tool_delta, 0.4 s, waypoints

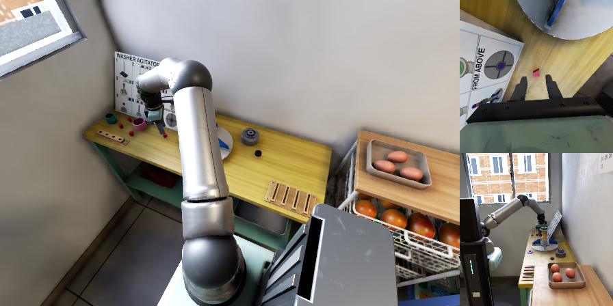R -305 651 679, 0 100 0, 14 0 -99, 38. Camera 712, 0 77 63, 100 0 0

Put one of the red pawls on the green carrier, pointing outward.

R501500537500500501500
